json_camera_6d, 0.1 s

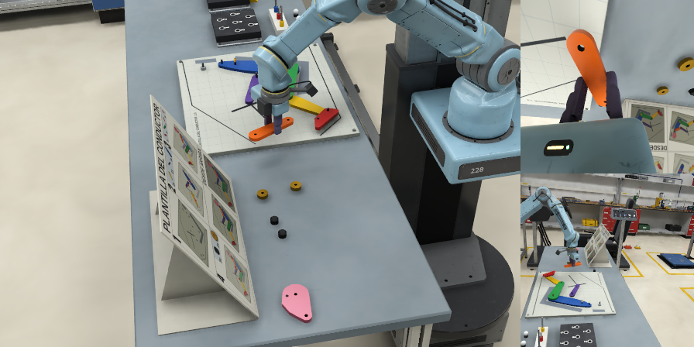R 39 -110 1685, 3 77 63, 57 51 -65, 29. Base. Camera 1061, -5 -77 -64
{"arm": {"position": [0.039, -0.110, 1.685], "rotation": [0.823, -0.381, 0.422, 0.568, 0.508, -0.648], "gripper": 0.029}, "base": [0.000, 0.000, 0.000]}

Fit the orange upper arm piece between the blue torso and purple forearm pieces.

{"arm": {"position": [0.023, -0.148, 1.730], "rotation": [0.941, -0.237, 0.239, 0.336, 0.592, -0.733], "gripper": 0.000}, "base": [0.000, 0.000, 0.000]}
